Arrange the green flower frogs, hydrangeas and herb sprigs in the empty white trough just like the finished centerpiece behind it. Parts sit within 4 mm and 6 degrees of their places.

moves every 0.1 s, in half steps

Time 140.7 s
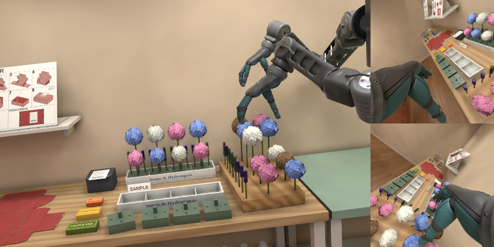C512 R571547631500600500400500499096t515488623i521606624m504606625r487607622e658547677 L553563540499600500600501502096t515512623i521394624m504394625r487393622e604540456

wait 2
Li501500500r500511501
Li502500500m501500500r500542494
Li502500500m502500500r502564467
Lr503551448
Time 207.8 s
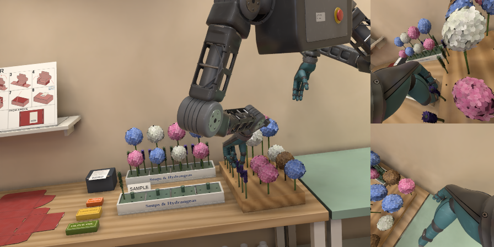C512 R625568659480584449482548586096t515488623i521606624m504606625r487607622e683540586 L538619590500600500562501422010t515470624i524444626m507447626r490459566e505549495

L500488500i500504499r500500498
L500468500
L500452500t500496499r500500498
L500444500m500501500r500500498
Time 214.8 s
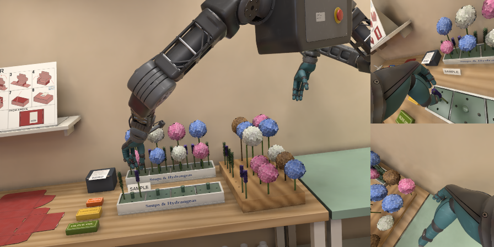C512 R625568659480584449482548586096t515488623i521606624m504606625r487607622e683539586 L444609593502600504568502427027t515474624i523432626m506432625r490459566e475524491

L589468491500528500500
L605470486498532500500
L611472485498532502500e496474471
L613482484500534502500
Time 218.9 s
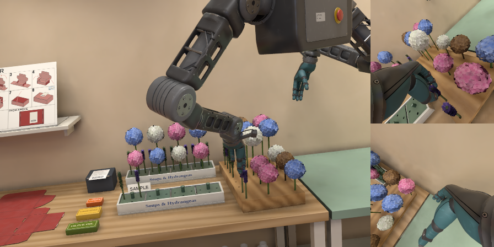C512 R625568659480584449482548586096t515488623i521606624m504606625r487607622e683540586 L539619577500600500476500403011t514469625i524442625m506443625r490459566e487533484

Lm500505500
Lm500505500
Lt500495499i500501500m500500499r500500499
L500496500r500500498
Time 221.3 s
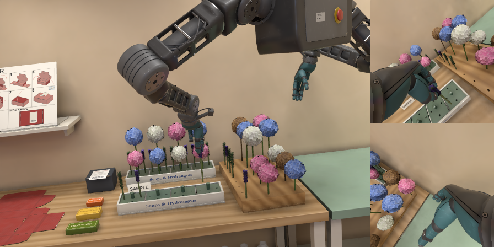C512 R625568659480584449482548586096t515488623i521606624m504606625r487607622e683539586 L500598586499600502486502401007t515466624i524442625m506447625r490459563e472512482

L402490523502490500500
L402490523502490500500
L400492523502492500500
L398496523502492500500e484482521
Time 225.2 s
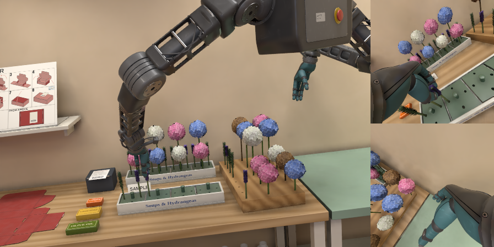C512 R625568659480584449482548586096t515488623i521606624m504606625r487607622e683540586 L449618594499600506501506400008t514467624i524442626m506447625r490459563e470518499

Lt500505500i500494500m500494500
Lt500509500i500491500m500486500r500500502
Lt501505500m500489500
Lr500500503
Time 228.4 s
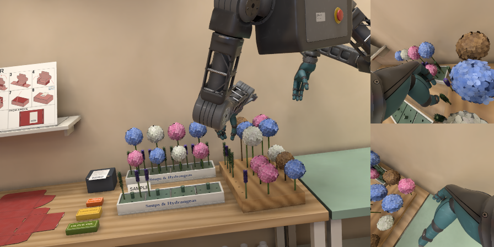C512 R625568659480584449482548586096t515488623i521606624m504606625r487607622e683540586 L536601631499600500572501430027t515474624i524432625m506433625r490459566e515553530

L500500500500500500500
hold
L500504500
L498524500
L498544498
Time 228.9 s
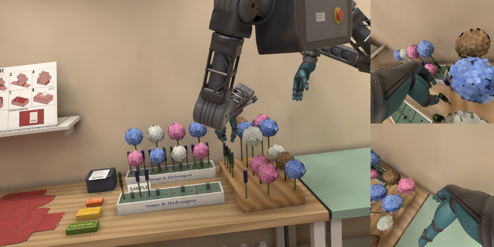C512 R625568659480584449482548586096t515488623i521606624m504606625r487607622e683540586 L535605631499600500572501430027t515474624i524432625m506433625r490459566e516553530

L498554498500498500500
L498552500
L498550500
L498544498
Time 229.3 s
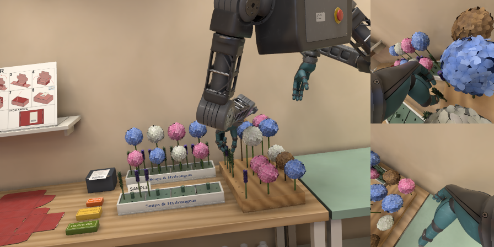C512 R625568659480584449482548586096t515488623i521606624m504606625r487607622e683540586 L535616631499600500572501431027t515474624i524432625m506433625r490459566e518554529

L500526498
hold
hold
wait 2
Lt500495500i500505500m500504500
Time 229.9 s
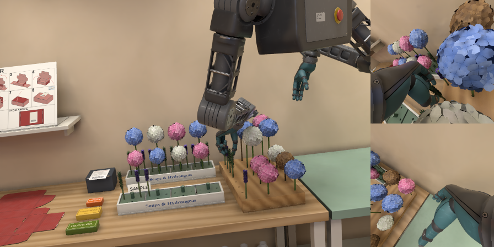C512 R625568659480584449482548586096t515488623i521606624m504606625r487607622e683540586 L535618631499600500572501431027t515474624i524432625m506433625r490459566e519554529

hold
Lt500495500i500505500m500504500
Lt500496500i500506500m500504500
Lt500496500i500505500m500504500
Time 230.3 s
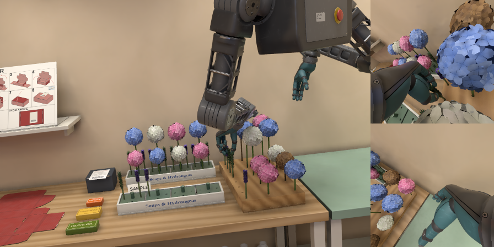C512 R625568659480584449482548586096t515488623i521606624m504606625r487607622e683540586 L535618631499600500572501431015t515468624i524439626m506438625r490459566e519554529

Lt500496500i500506500m500504500
Lt500498500i500506500m500504500
Lt500501500i500501500m500504501
Lm500504500
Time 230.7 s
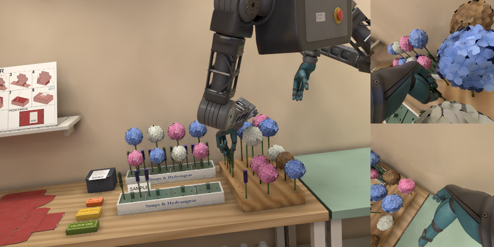C512 R625568659480584449482548586096t515488623i521606624m504606625r487607622e683540586 L535618631499600500572501431011t515468625i524442626m506443626r490459566e519554529

Lm500505500
Lm500506499
Lt500496499i500503499m500500499
Lt500494499m500499499r500500499
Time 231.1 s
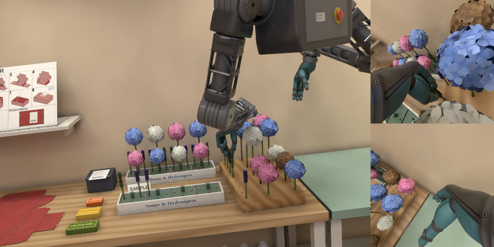C512 R625568659480584449482548586096t515488623i521606624m504606625r487607622e683540586 L535618631499600500572501431010t515469625i524443626m506447625r490459566e519554529

Li499503499r500500498
L500488500m500501500r500500497
L500468502e487496502
L500452502
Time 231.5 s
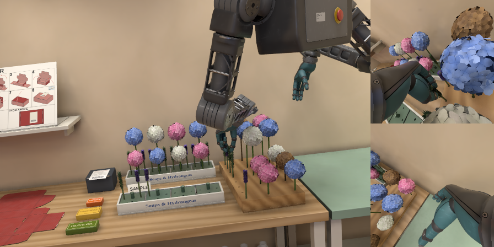C512 R625568659480584449482548586096t515488623i521606624m504606625r487607622e683540586 L535615631499600501572501431008t515467625i524443626m506445625r490459563e518554529

L498444500
L496448497
L489456496
L481466492
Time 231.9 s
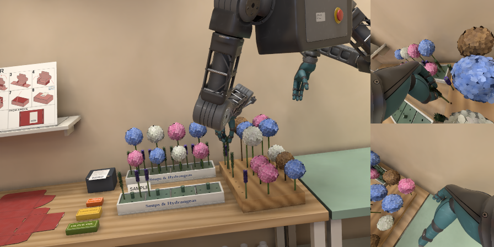C512 R625568659480584449482548586096t515488623i521606624m504606625r487607622e683540586 L534603630499600501572501431008t515467625i524443626m506445625r490459563e515553528

L472474488
L474482489
hold
hold
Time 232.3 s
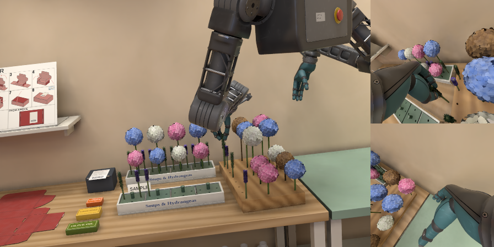C512 R625568659480584449482548586096t515488623i521606624m504606625r487607622e683540586 L529600629499600500572501431008t515467625i524443626m506445625r490459563e512553526

L502500500
hold
L485498493
L458494477e467492473
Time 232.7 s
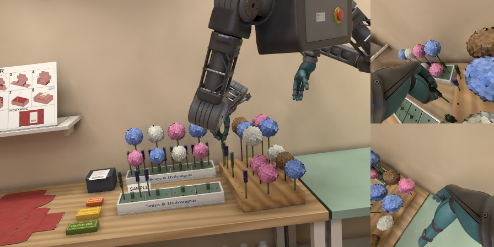C512 R625568659480584449482548586096t515488623i521606624m504606625r487607622e683540586 L528599628499600501572501431008t515467625i524443626m506445625r490459563e512553525

L432494464500500498500e452486456
L417496457e446482444
L411498454
L408498451
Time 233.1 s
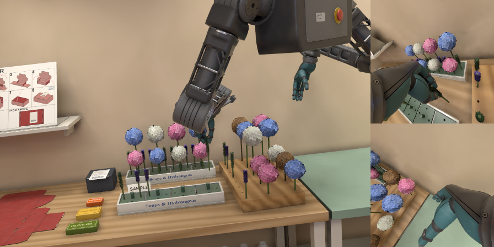C512 R625568659480584449482548586096t515488623i521606624m504606625r487607622e683540586 L512599620500600501572500431008t515467625i524443626m506445625r490459563e501549514

L407500453
L409502454
L409502454e454462444
L407502453502500500500e454456446
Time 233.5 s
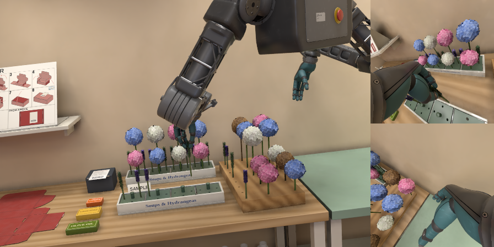C512 R625568659480584449482548586096t515488623i521606624m504606625r487607622e683540586 L493599609500600501572500431008t515467625i524443626m506445625r490459563e491542502

L407500455
L411500454
L417502457500500498500
L426504461
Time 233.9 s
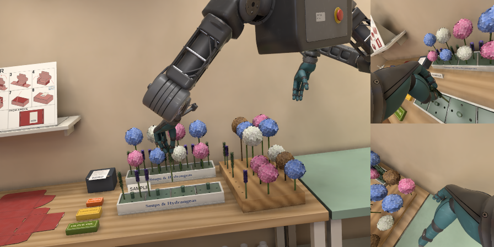C512 R625568659480584449482548586096t515488623i521606624m504606625r487607622e683539586 L471599599501600502572501431008t515467625i524443626m506445625r490459563e484533491

L445512471
L467522483
L485522493
hold
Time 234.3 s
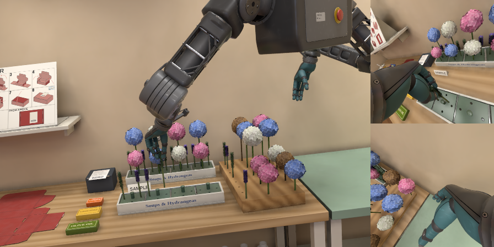C512 R625568659480584449482548586096t515488623i521606624m504606625r487607622e683539586 L465603595501600502572500431008t515467625i524443626m506445625r490459563e483531488

hold
L500500500
hold
L505504495
L514508489
L516514489
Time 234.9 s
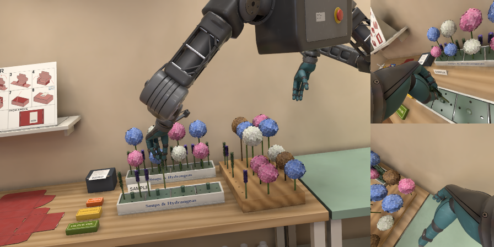C512 R625568659480584449482548586096t515488623i521606624m504606625r487607622e683539586 L466604594501600502572500431008t515467625i524443626m506445625r490459563e483531487

L505518495
L498522500
L494522501
L496520501
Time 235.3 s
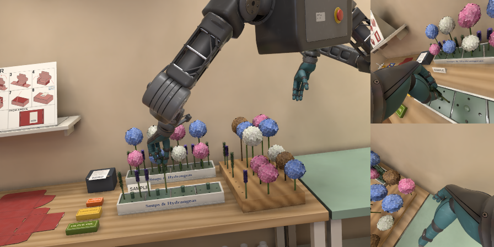C512 R625568659480584449482548586096t515488623i521606624m504606625r487607622e683539586 L467608594501600502572500431008t515467625i524443626m506445625r490459563e485532488

L496520501
L496518501
hold
hold
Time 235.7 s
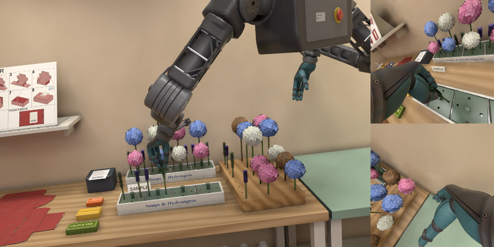C512 R625568659480584449482548586096t515488623i521606624m504606625r487607622e683539586 L466611594501600502572500431008t515467625i524443626m506445625r490459563e485534489

hold
hold
L498512502
L496524501500500498500e498502508
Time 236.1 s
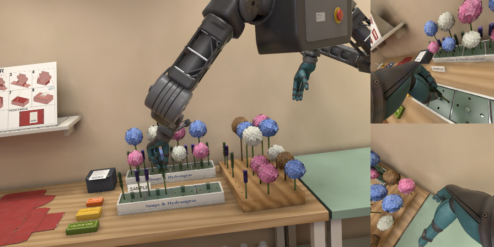C512 R625568659480584449482548586096t515488623i521606624m504606625r487607622e683539586 L465613594501600502572500431008t515467625i524443626m506445625r490459563e486534489

L498528502501500496500
L496526501
L498518502
hold
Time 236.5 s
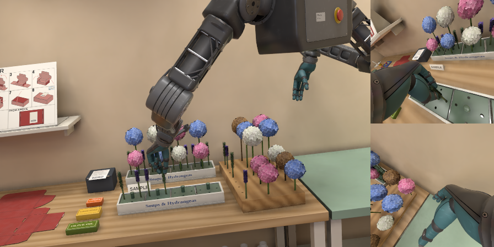C512 R625568659480584449482548586096t515488623i521606624m504606625r487607622e683540586 L465617594503600502572499431008t515467625i523443626m506445625r490459563e486535491

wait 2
Lt500498499
Lt500499500i500501500
Lt500501500i500499500m500499500
Lt500503500i500496500m500496500
Lt500505500i500494500m500494500
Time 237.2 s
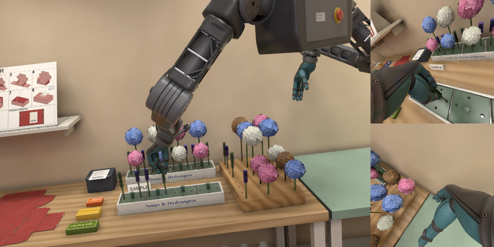C512 R625568659480584449482548586096t515488623i521606624m504606625r487607622e683540586 L465617594503600502572499431010t515468625i524442626m506444625r490459563e486535491

Lt500509500i500490500m500488500r500500501
Lt500505500r500500502
Lr500500503
Li500499500
hold
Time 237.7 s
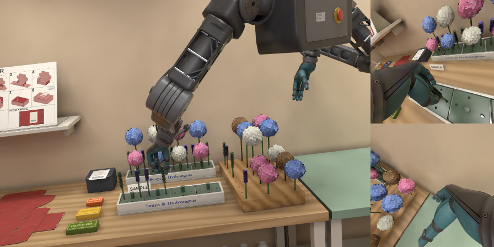C512 R625568659480584449482548586096t515488623i521606624m504606625r487607622e683540586 L465617594503600502572499431028t515475625i524432626m506432625r490459565e486535491

L500496500
L500476500
L502456500500502500500
L515456505500506500500
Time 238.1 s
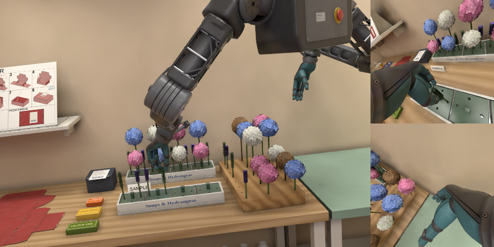C512 R625568659480584449482548586096t515488623i521606624m504606625r487607622e683539586 L465613594503600502572500430028t515475625i524432626m506432625r490459566e485533490

L538470512500512500500
L567480521500518500500
L586480527500522502500
L599480534500526502500
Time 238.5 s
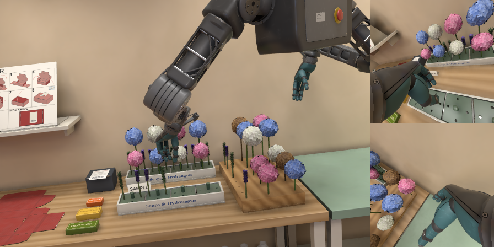C512 R625568659480584449482548586096t515488623i521606624m504606625r487607622e683540586 L478607598502600502563500422028t515475625i524432626m506432625r490459566e485534490

L605482535500528502500e508516524
L605482537500528500500
L605482537500528500500
L607484537500528502500
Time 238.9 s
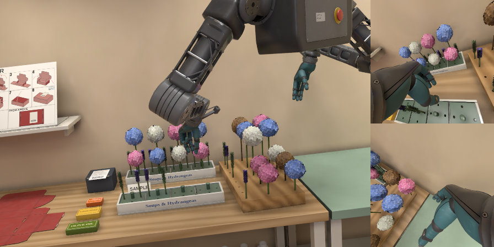C512 R625568659480584449482548586096t515488623i521606624m504606625r487607622e683540586 L497603605501600501548500412028t515475625i524432626m506432625r490459566e488538496

L605484537500528502500
L605484535500528502500
L604486531500528500500e521520547
L597490527500524500500e520518545
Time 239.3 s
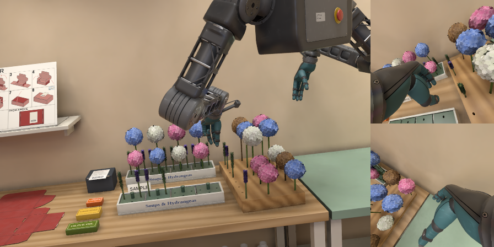C512 R625568659481584449482548586096t515488623i521606624m504606625r487607622e683539586 L523600614500600501526501404028t515475625i524432626m506432625r490459566e493544505

L581496524500520500500e520516541
L558508518500514500500
L533518511500508500500
L511514504500504500500
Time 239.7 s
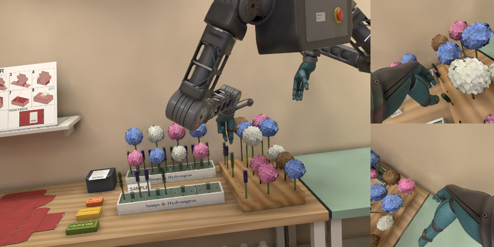C512 R625568659481584449482548586096t515488623i521606624m504606625r487607622e683539586 L536601618499600501516501401028t515475625i524432626m506432625r490459566e497547512

hold
L500500500
hold
L500504500
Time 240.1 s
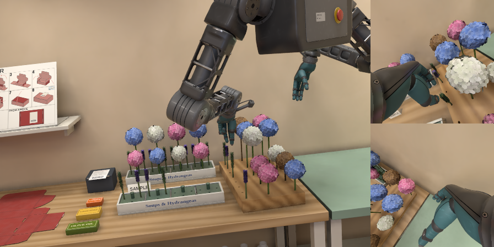C512 R625568659480584449482548586096t515488623i521606624m504606625r487607622e683539586 L536602618499600501515501401028t515475625i524432626m506432625r490459566e497547512

L500524500
L500544500
L500554500
L500554500
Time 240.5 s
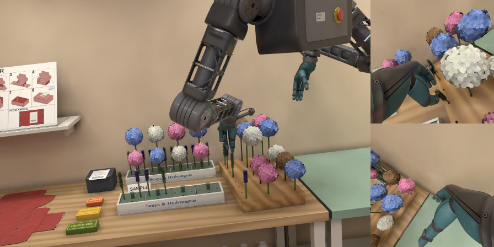C512 R625568659480584449482548586096t515488623i521606624m504606625r487607622e683539586 L536610618499600500515500401028t515475625i524432626m506432625r490459566e499548512

L500550500
L498542500
L498526502
L500510500
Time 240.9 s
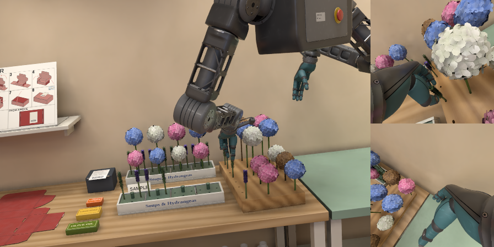C512 R625568659480584449482548586096t515488623i521606624m504606625r487607622e683539586 L536618618499600500515501401028t515475625i524432626m506432625r490459566e502549512

hold
hold
Lt500494500i500506500m500505500
hold
Lt500494500i500506500m500505500
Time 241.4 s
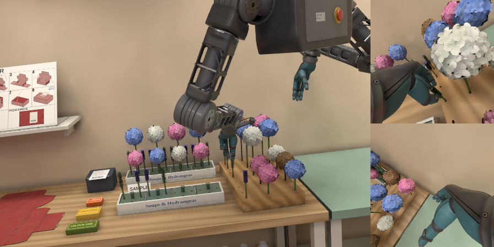C512 R625568659480584449482548586096t515488623i521606624m504606625r487607622e683539586 L536618618499600500515501401022t515472625i524435626m506434625r490459566e502549512

Lt500495500i500506500m500505500
Lt500495500i500506500m500505500
Lt500500499i500506500m500505500
Li500507500m500505500
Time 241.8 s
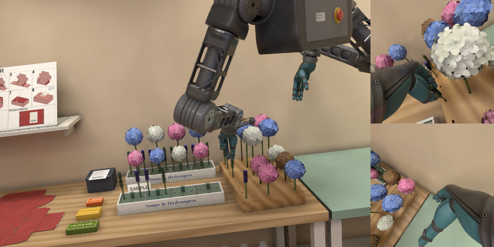C512 R625568659480584449482548586096t515488623i521606624m504606625r487607622e683539586 L536618618499600500515501401011t515468625i524442626m506441625r490459566e502549512

Li500501499m500505500
Lm500505500
Lt501499500m500505500
Lt501497500i499506499m500500499r500500499
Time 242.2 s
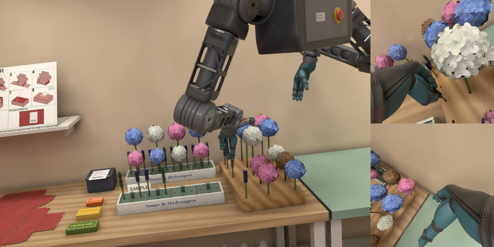C512 R625568659480584449482548586096t515488623i521606624m504606625r487607622e683539586 L536618618499600500515501401010t515470624i524443625m506447626r490459566e502549512

Lr500500498
L500496500m500499499
L500478500r500500498
L500458500t501496499e482492500
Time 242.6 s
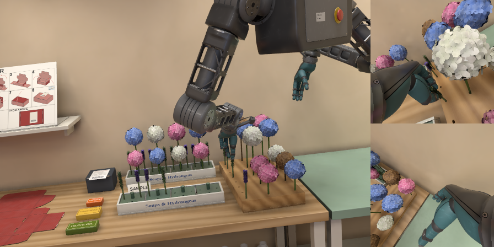C512 R625568659480584449482548586096t515488623i521606624m504606625r487607622e683539586 L536617618499600500515501401009t515470625i524446626m506446625r490459564e502549512

L500446500i500503499
L498444500
L493452496
L485462495
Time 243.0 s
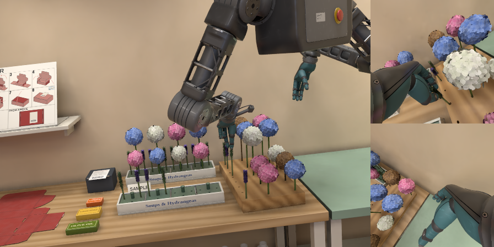C512 R625568659480584449482548586096t515488623i521606624m504606625r487607622e683540586 L536607618499600501515501401008t515470624i525447626m506446625r490459563e498547512

L476470489
L472476488
L481486492
hold
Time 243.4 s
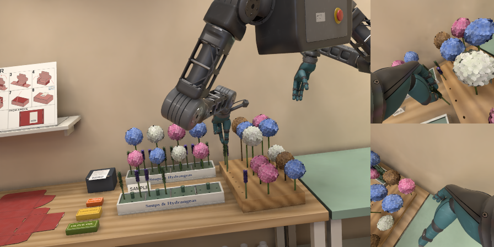C512 R625568659480584449482548586096t515488623i521606624m504606625r487607622e683540586 L531600615499600501515501401008t515469624i525447626m506446625r490459563e494545509

L500500500
hold
L495500497
L466496487500502498500
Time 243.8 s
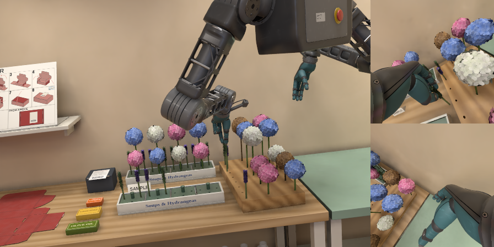C512 R625568659480584449482548586096t515488623i521606624m504606625r487607622e683540586 L531600615499600501515501401008t515469624i525447626m506446625r490459563e494545509

L431492476502504498500
L404492469502506498500e442448454
L397496465503508496500e440438451
L391498464503508496500e447434451
